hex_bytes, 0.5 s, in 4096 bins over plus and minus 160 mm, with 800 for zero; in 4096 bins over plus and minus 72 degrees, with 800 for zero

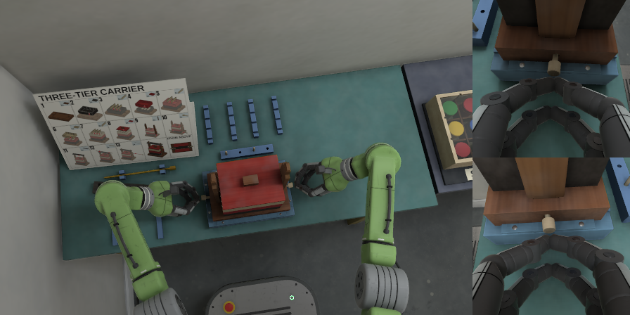R 180 1188 247, -68 73 -8, -11 1 99, 0, tips 17 -5 146, 18 4 143, -18 5 147, -18 -5 146. L -136 1187 203, 68 73 11, 16 0 -99, 0, tips 17 7 146, 18 -2 143, -18 -5 146, -18 5 146. Base. Camera 1235, -1 96 26, 100 1 0

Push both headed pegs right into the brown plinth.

7F8804803800800800FFF80080080080080080080081680C8007F480B8097F880E800800800FFF80080080080080F7FD8007FE8068007F58057F7801801
